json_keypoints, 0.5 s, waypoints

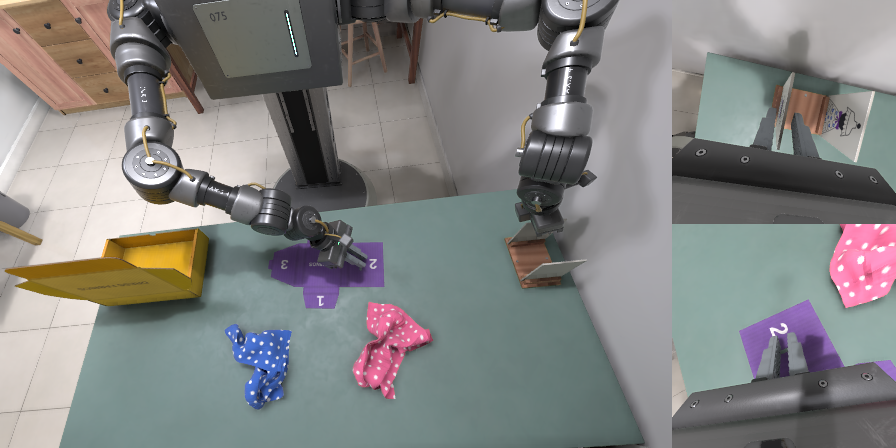R 518 187 34, 17 62 -77, 96 -28 0, 12. L 492 608 114, -1 37 -93, 100 3 0, 23. Camera 819 200 813, -47 -9 -88, 3 99 -11
{"right": {"points": [497.5, 113.4, 125.7, 503.2, 191.8, 33.6, 533.8, 183.0, 33.5]}, "left": {"points": [492.8, 563.4, 225.0, 513.0, 608.9, 113.7, 470.3, 607.7, 113.7]}}

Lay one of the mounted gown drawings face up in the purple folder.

{"right": {"points": [497.5, 113.6, 125.7, 503.3, 192.0, 33.7, 533.9, 183.2, 33.6]}, "left": {"points": [493.0, 563.0, 225.5, 510.1, 608.4, 114.3, 473.5, 607.4, 114.3]}}
